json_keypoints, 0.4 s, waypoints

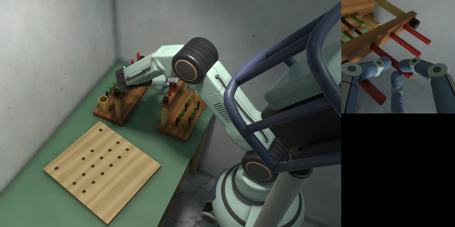R 420 -277 262, -43 -78 -46, -22 -40 89, 13, tips 0 -21 146, 10 4 143, -11 4 143. Camera 98 601 1207, 21 -58 -78, -90 -42 7
{"arm": {"points": [470.9, -183.6, 316.6, 423.3, -270.8, 247.4, 416.0, -283.8, 276.5], "thumb": [0.0, -20.7, 146.2], "index": [10.5, 3.7, 142.6], "middle": [-10.6, 3.7, 142.6]}}

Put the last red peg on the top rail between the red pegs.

{"arm": {"points": [471.6, -183.1, 306.8, 422.6, -272.9, 243.2, 418.1, -280.8, 261.0], "index": [4.0, 2.2, 139.1], "middle": [-4.1, 2.4, 139.1]}}
